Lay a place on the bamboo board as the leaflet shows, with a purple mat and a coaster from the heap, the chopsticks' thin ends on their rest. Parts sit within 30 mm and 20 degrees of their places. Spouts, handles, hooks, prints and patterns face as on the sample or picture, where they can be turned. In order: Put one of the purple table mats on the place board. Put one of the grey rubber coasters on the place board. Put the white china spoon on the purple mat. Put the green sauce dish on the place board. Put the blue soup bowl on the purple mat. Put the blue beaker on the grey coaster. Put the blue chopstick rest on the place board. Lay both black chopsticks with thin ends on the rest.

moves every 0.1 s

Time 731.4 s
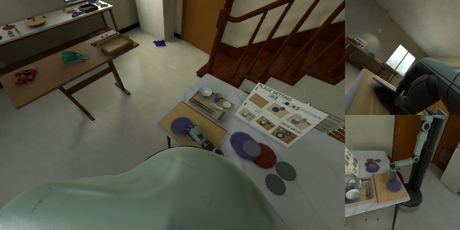C557 R529712350460569560461428557006t520540649i527564649m505567649r485568644e508666247

hold
R500501500
Rt501515496i500493497m500499500
R501501500497500498500t500507498i500496499
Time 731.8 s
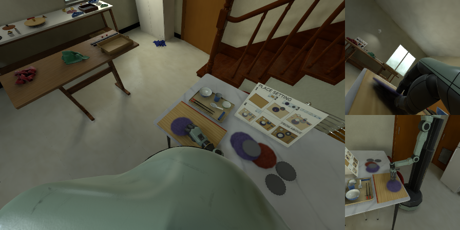C557 R529712349460569560461428557007t520540649i527564649m505568648r484569645e508666247

R502501499t500499500i500499500m500499500
R502501498494500496500i499500500m500501500
R502501498490500493500i500500499r500501500
R502501497488500492500t500501499i500501499m500502499r500502500
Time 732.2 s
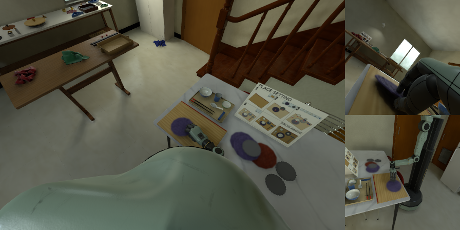C557 R530713348465578552456437565013t519536650i527567650m505569648r484570645e507666246

R502501495487500491500t500501499m500502499r500503500
R504500494487500491500t500499499i500504500m500506500r500506500
R505499494488500491500t500497499i500512500m500511501r500509501
R505496494489500492500t500495498i500516499m500515501r500510501
